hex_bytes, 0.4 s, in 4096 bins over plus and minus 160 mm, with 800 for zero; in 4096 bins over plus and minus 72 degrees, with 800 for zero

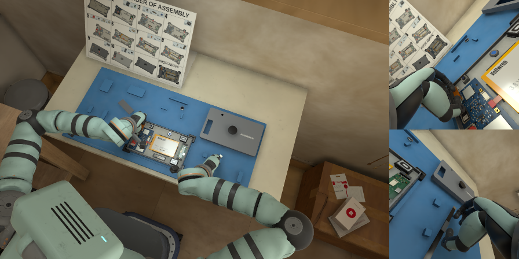R 88 964 232, 9 100 -1, 65 -5 76, 14, tips 14 21 91, 15 59 92, 6 36 62. L -164 981 392, 0 100 0, -32 0 -95, 5, tips 15 -26 90, 15 -52 91, 5 -36 62. Base. Camera 996, 3 93 36, 100 -3 0

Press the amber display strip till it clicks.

800800800800800800D2980080080080080080080080080080180882E80180082AEE58008008008027FE80E800800800800800800
